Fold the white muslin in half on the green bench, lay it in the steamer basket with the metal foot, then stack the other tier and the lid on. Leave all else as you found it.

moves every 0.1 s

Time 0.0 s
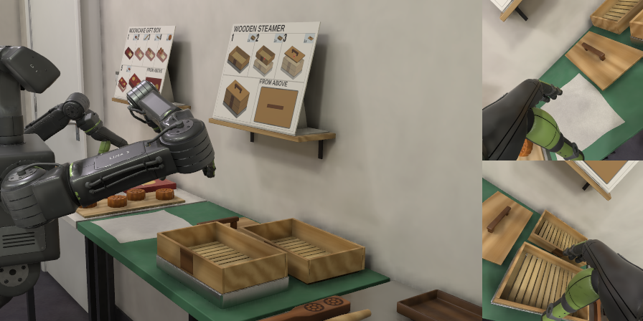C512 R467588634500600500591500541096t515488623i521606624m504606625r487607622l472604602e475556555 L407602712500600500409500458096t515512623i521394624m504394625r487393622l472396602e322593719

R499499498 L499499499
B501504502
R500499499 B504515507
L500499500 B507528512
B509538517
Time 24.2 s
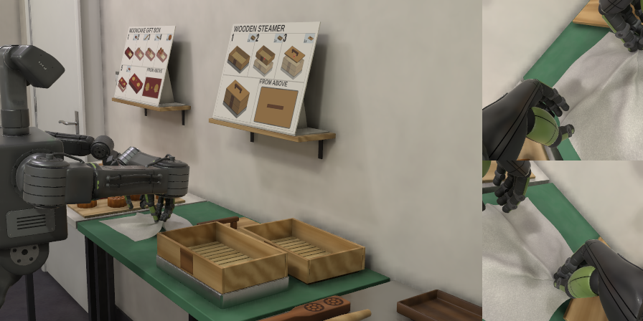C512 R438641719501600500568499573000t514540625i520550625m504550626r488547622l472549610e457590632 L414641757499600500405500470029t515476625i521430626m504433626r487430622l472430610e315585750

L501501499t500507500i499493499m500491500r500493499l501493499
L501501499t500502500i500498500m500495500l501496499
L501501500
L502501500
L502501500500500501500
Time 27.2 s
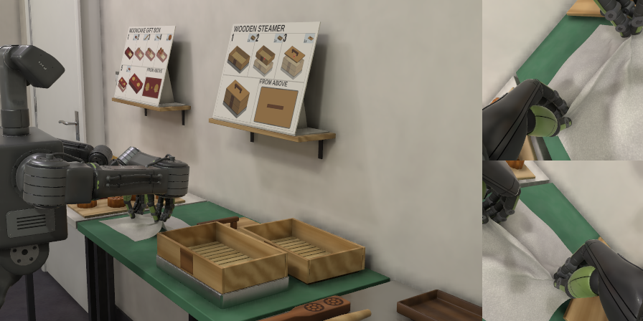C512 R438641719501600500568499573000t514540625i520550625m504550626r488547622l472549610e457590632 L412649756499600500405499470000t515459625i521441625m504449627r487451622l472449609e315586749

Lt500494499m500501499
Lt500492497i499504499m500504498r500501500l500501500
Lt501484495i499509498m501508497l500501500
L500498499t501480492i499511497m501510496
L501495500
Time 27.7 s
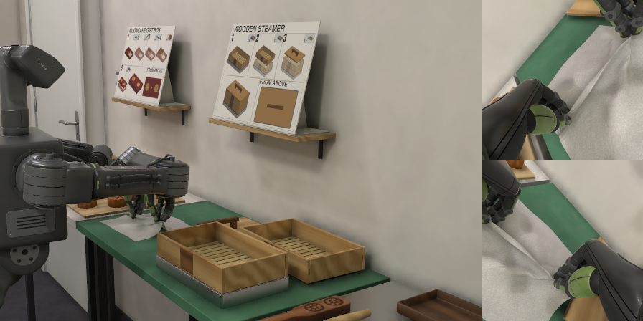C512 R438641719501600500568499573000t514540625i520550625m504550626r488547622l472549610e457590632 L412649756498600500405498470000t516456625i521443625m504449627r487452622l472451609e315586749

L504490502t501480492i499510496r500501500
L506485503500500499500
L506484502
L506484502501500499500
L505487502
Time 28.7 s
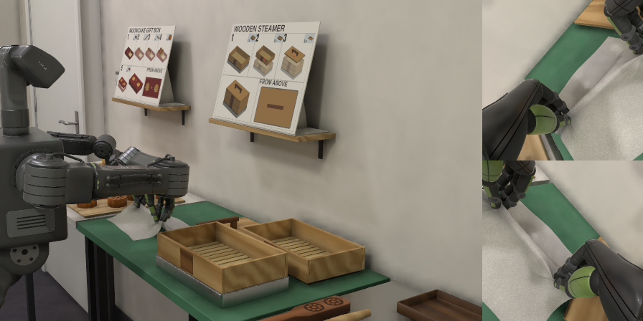C512 R437641719501600500568499573000t514540625i520550625m504550626r488547622l472549610e457590632 L416640759500600500405500470000t515456625i520443625m504449627r487453622l472451609e317585750

R494490494 L493490494
R489483491 L488482491
R485476489e500492501 L483476488
R481470487e498485504 L478471485
R479468485e499473504 L476467484
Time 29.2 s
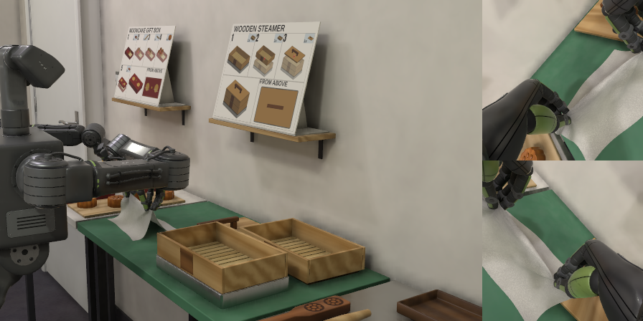C512 R430629714501600501568499573000t514540625i520550625m504550626r488547622l472549610e457585632 L407628753500600501405500470000t515456625i520443625m504449627r487453622l472451609e309582747

R478467485e497466503 L476466484
R479468485e495464503 L477468484
R483473488499499501500e494464501 L481474486
R489481492e494470500 L487481491
R499495498 L498494498
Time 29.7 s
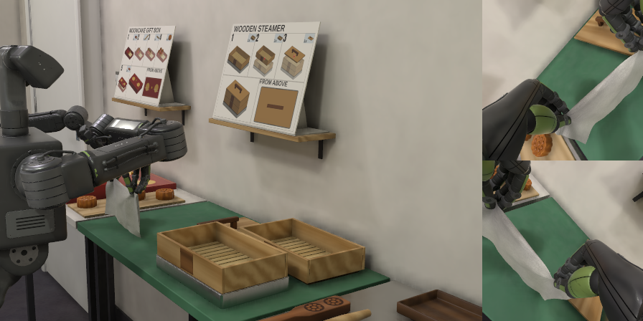C512 R421616708500600500567499574000t514540625i520550625m504550626r488547622l472549610e456567632 L397615747500600501405500470000t515456625i520443625m504449627r487453622l472451609e299578742

R508506504 L508506504
R517516510 L517516509
R522523513e503519501 L521523512
R523525513e503522501 L522525512
R522524512e501519502 L522524512
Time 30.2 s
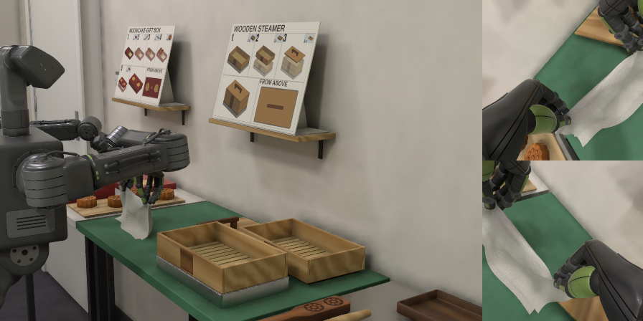C512 R431627715500600500567500574000t514540625i520550625m504550626r488547622l472549610e457573632 L407626753499600500405499470000t515456625i520443625m504449627r487453622l472451609e307581746

R521523512e500517502 L521523512
R520523512e499523503 L520523512
R520523512e498528503 L520523512e520507508
R520522512e497522503 L520522512
R519521511e495516505 L520520511
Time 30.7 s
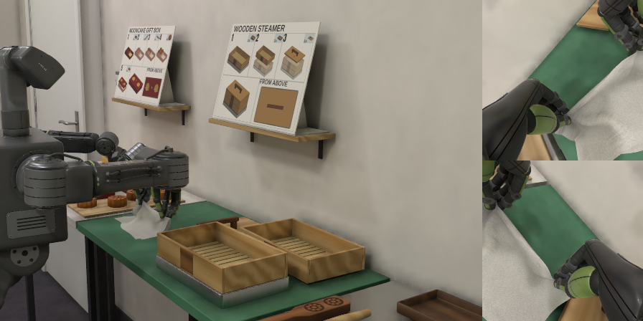C512 R443640722500600500567501574000t514540625i520550625m504550626r488547622l472549610e457585632 L419640760499600500405499470000t515456625i520443625m504449627r487453622l472451609e319586751

R517520510 L517520509
R515515508 L515515508
R512513506t503520492i500490496 L512513506i500510497r500499500l500499500
R508508504t502511496i500497499m500500499r499506500l499505501 L508508504t501490496i500504498m500502497r500494501l499494501
R504504502t501495499i501511501m499512500r500513501l498514501 L504504502t500508500i500494500m500488500r499484501l498484501
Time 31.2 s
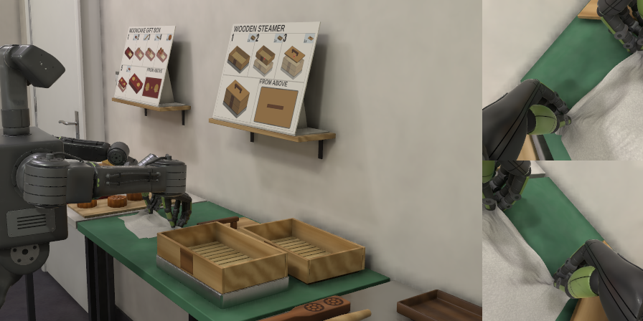C512 R450648726500600500567500574000t514540625i521549625m504551626r487550622l472552610e455590634 L425648765499600500405499470000t516456625i521443625m504448626r487450622l471448610e327589753

Rt501484499i500520501m500516500r499522500l499521500 L502500500t500518500i500486500m500481499r499477500l500478500
R500499499t501480500i500520499m500520500r500517500 Lt499523499i500485500r500482499l501483500
Rt500485500m500512499r501510499l501508499 Lt499517499i500490500m500489499l501491499
Rt500494500r501505499l502506499 Lt500508499i500497500r501496500l501495499
Rt500499500m500501500 Lt500502500
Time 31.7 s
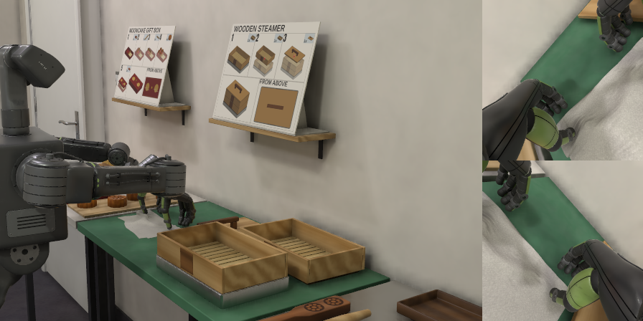C512 R450648726500600500567500574034t515522624i521571625m504571625r488571621l472572609e455590634 L426648765500600500405500470034t515478624i521428625m504429625r487429622l472427609e327589753

Rr500502500 Ll501498500
R500497499500501500500l500501500 L500497499
R500494499 L500494499
R501490499500500501500 L501490500500500501500
R501488500499500501500 L502488500499500501500
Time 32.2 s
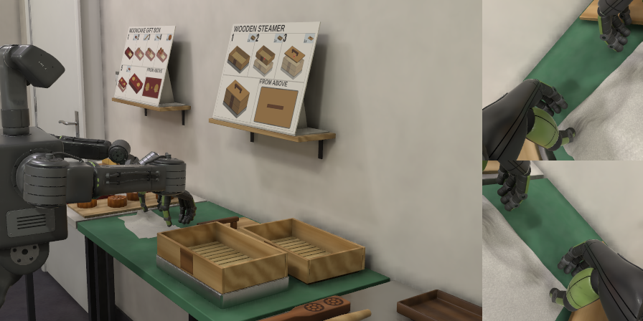C512 R450646727499600499568501573034t515522624i521572625m504571625r488572622l473574609e455589634 L426645765499600500405499470034t515478624i521429625m504429625r488428622l473426609e328589753

R502487500499500501500 L502488499499500502500
R501488500499500501500 L501488500
R501491499 L501490500500500501500
R500494499 L500494499
hold
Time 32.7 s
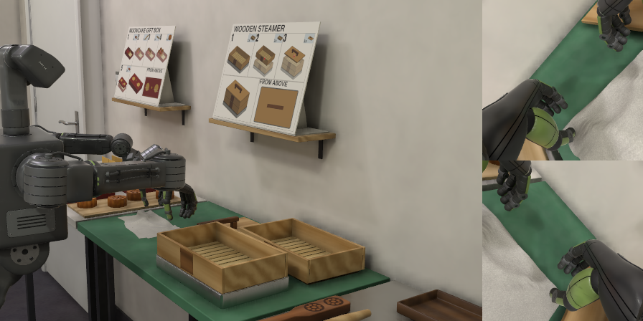C512 R451642727498600498568503573034t515522624i521572625m504571625r488572622l473574609e454587635 L427641766497600499405497470034t515478624i521429625m504429625r488428622l473426609e329588753

hold
L500498499
hold
R498499497
R490500492502500499500
R481502486504500497500
R475504482505500495500e505508494
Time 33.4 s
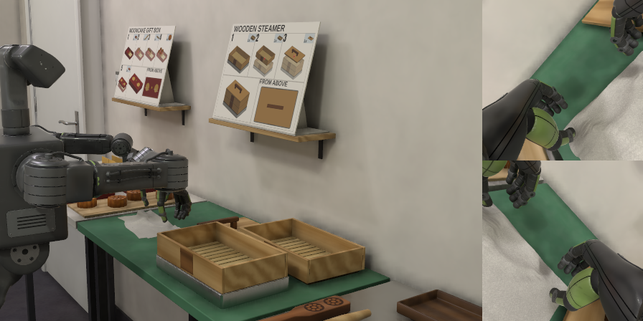C512 R445642723501600502568498573034t515522624i521572625m504571625r488572622l473574609e456587633 L427641766497600499405497470034t515478624i521429625m504429625r488428622l473426609e329588753

R473506481505500494500e503518494
R473506482506500495500e501518496
R476506483505500495500e500513497
R485508489503500497500e498510500
R494510495e497513500
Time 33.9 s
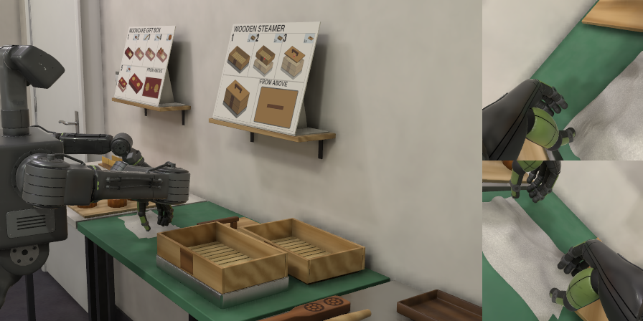C512 R434647716510599511567486573034t515522624i521572625m504571625r488572622l473574609e457594630 L427641766497600499405497470034t515478624i521429625m504429625r488428622l473426609e329588753

R498509498e497514499
R499505498e497511500
R495501495e498507500
R490500492
R487500491
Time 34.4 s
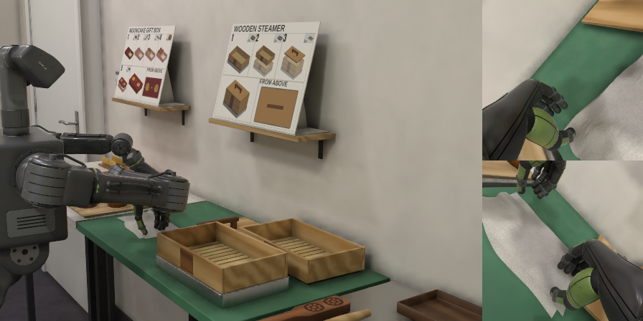C512 R431649714509599510567486573032t515524624i521572625m504571625r488572622l473574609e457599630 L427641766497600499405497470034t515478624i521429625m504429625r488428622l473426609e330588753

R487499491
R490494493t500497501
R495489496
R504486502499500501500
R513488507497500502500
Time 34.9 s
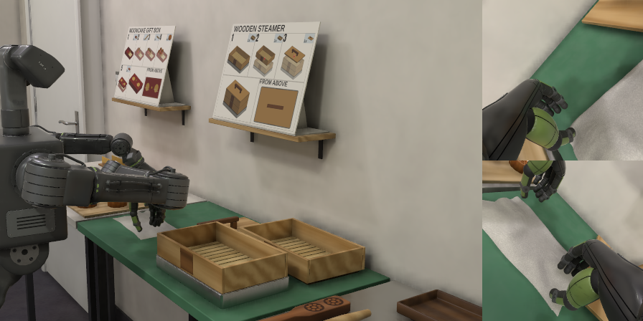C512 R430645714508599509567488573035t515521625i521572625m504571625r488572622l473574609e457597630 L427641766497600499405497470034t515478624i521429625m504429625r488428622l473426609e329588753

R522491512496500503500t500501500
R527493516496500504500
R528495518496500505500
R527494517496500504500
R525494515496500504500
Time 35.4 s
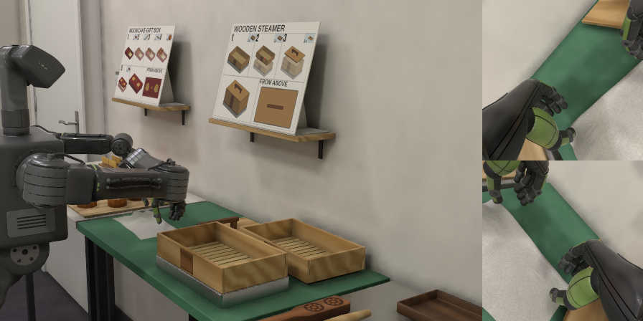C512 R444642723500600500568500573034t515522625i521572625m504571625r488572622l473574609e456593632 L427641766497600499405497470034t515478624i521429625m504429625r488428622l473426609e329588753

R521495513497500503500
R512498507498500502500
R503498501
hold
hold
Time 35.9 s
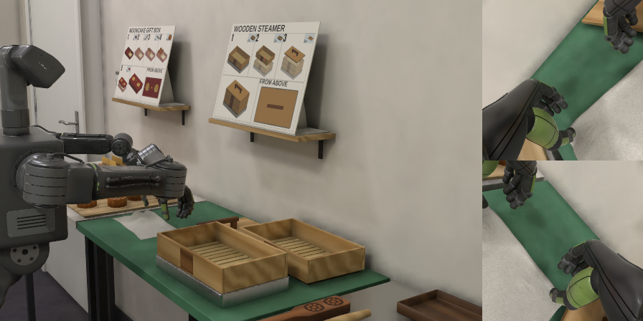C512 R449641725497600497568504573034t515522625i521572625m504571625r488572622l473574609e455591634 L427641766497600499405497470034t515478624i521429625m504429625r488428622l473426609e329588753

R500502499 L500502498
R500506499 L500506499
R500511499 L500510499
R501513499 L500513499
R500512499 L499512499
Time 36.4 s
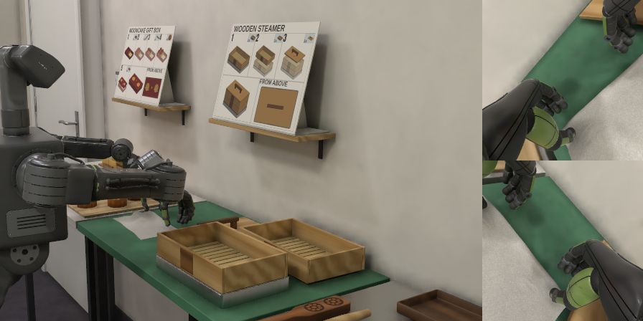C512 R449647726497600497568504573034t515522625i521572625m504571625r488572622l473574609e454594634 L427646766497600499405497470034t515478624i521429625m504429625r488428622l473426609e330589753

R500510499 L499509498
R500506499 L499507498
R500503498t500507500i500496501m500495500r500495500l500495500 L500504499t500495500i500505500m500505500r500506500l500505500
R498501498 L499501498
R497500497i500495500m500495500r500495500l500495500 L497499497i500505500m500505500r500506500l500505500
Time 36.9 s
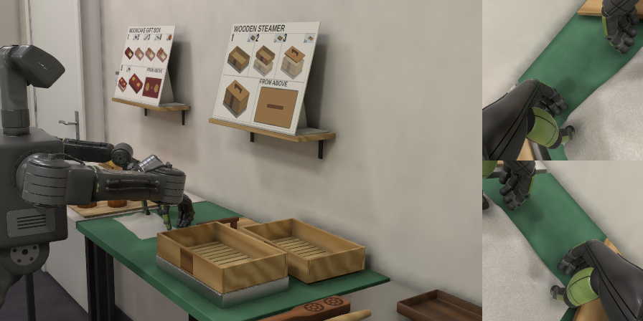C512 R449649726498600498568503573026t515528625i521570626m504567625r488568622l472570609e454595634 L427649765497600499405497470026t515474624i521432625m504433625r488434622l473430609e330590753

R496500497t500506500i500492500m500495500r500495500l500495500 L496499497t500496500i500506500m500505500r500506499l500505500
R497500497t500505500i500492500m500495500r500495500l500495500 L497499497t500496500i500505500m500505500r500506500l500505500
R497500496t500506500i500493500m500495500r500495500l500495500 L497499497i500506500m500505500r500506500l500505500
R497500496t500506500i500491499m500495500r500495500l500495500 L497499497t500496500i500506500m500505500r500505500l500505500
R496500496t500506500i500491499m500495500r500495500l500495500 L497499497t500496500i500506500m500505500r500506500l500505500
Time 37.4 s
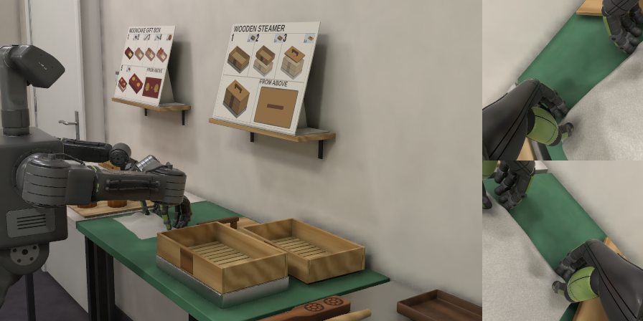C512 R447650725498600498568503573009t515536625i521560626m504559626r488560622l472562609e454595634 L425649764497600499405497470014t515469624i521440626m504440625r487442622l472438609e328590753

R496500497t500506500i500492499m500494500r500495500l500495500 L497499497t500496500i500507500m500505500r500506500l500505500
R497500497t500506499i500493499m500494499r500495500l500494500 L496499497t500496500i500507499m500505500r500506500l500505500
R497499497t500507499i500494499m500494499r500495500l500494500 L496500497t500496500i500507499m500505500r500506500l500505500
R497499497t500507500i500495500m500495500r500495500l500494500 L497499497t500496500i500507499m500505500r500506500l500506500
R497500497i500494499m500495500r500495500l501494500 L498499497t500496500m500506499l500506500
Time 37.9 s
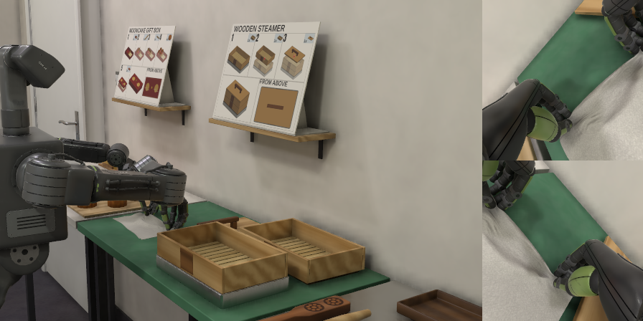C512 R446649724498600497568504573000t515541626i522554627m504554626r488553622l472553609e454595633 L424649764497600499405497470000t515463624i521448626m504448626r487451622l472446609e327590752

R498500497t500501499i500493498m500494499r500495500l501495500 Lt500496500i500506499m500506500l501506500
Rt500510497i499494498m500497498r500495500 L499499498t500495500m500505500
Rt501520494i498490497m501495497 Lt500494500
R499499499t502528490i498487495m501494496 L499499499t500493499
R499496498501500499500t503529489i498485494m501493497 L498496499t501493498m501503499
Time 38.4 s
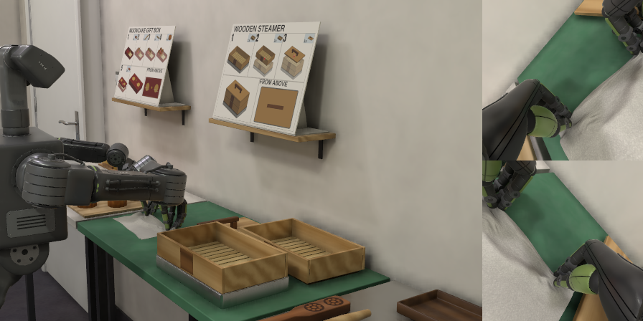C512 R445649723498600497568503573000t515541626i521553626m504552626r488547622l473549609e454595633 L423649763497600499405497470000t514461626i521449626m503451627r487453622l473451609e326590752

R498491498m500493497 L498491498500500499500t502484494i499509496m501506497
R498485497501500499500 L498484497501500498500t503477491i498513495m501508496
R497481497502500499500m500495497 L497481497501500498500t503475489i498514494m501508495
R498483497 L498483498t503476490
R499487498501500499500 L498487498500500499500
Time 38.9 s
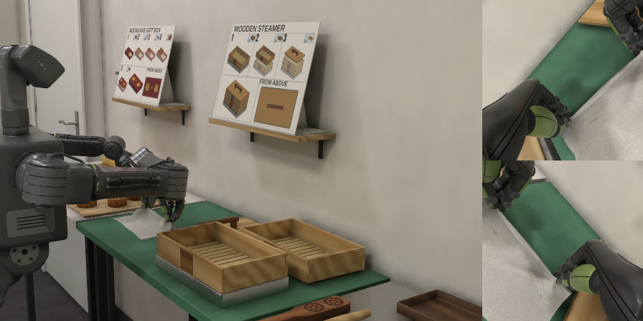C512 R444642723499600500568500573000t512547624i520552626m503552626r488547622l473549609e456592632 L422642763499600500405499470000t514458624i521449626m504452626r487453622l473451609e324588752

R500493498 L499492498
R500497498 Lm501508496
hold
hold
hold
L499499499
hold
hold
hold
hold
hold
hold
hold
hold
hold
hold
hold
hold
hold
hold
Lt504479491
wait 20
R499498499 L500498499
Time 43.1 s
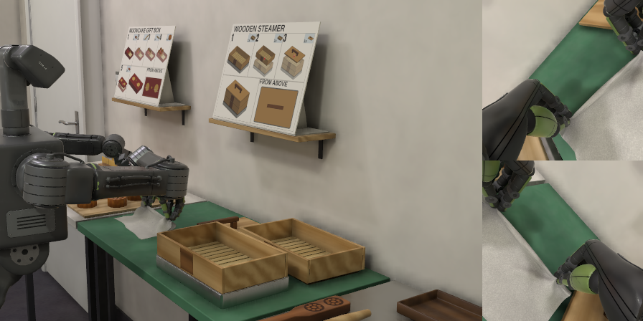C512 R444641723500600500568500573000t512547624i520552626m503552626r488547622l473549609e456591632 L422641763500600500405500470000t513457624i522448626m503450627r487453622l473451609e323587752

R499493498 L499493498
R498486497 L498486498
R496476496 L496475497
R495466495e501478501 L494466496501500500500
R494458494e500468501 L493458494e497494499
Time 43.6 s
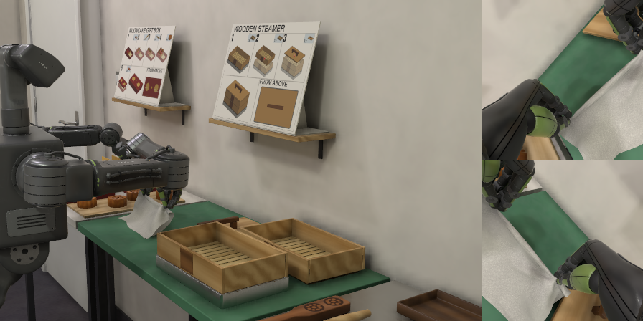C512 R443629722500600501568500573000t512547624i520552626m503552626r488547622l473549609e457585632 L420628762500600501405500470000t513457624i522448626m503450627r487453622l473451609e322585752

R493454494e498461501 L493453495e497491500
R492453494e496458500 L493453494
R492451494e493454499 L493451495
R493451494e492460498 L493452494
R494453493e491462496 L494453493
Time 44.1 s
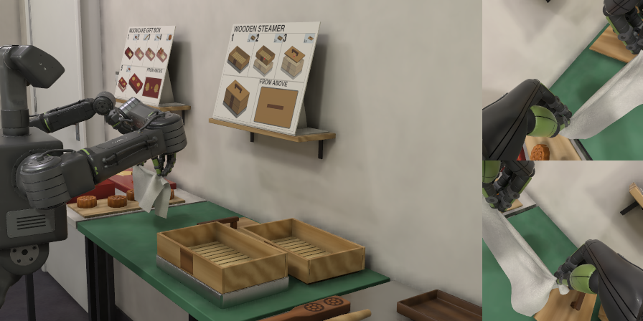C512 R439603719500600501568500573000t512547624i520552626m503552626r488547622l473549609e455562631 L417603759500600500405500470000t513457624i522448626m503450627r487453622l473451609e322580752

R497460487e496472492 L497459489
R502467481e503484488 L501467482
R509478472499499500500e512493481 L507478472
R514487464 L512487463
R518495458 L516494458
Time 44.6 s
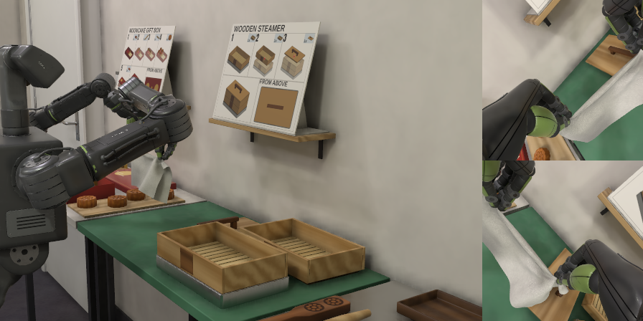C512 R443590706500600500567500574000t512547624i520552626m503552626r488547622l473549609e459553621 L420590745500600500405500470000t513457624i522448626m503450627r487453622l473451609e330576753

R520497456 L518498455500499500500
R520499455500499500500 L518499454
R520499455 L518500454
R520499455 L518500454
R520499455 L518499454e539488495
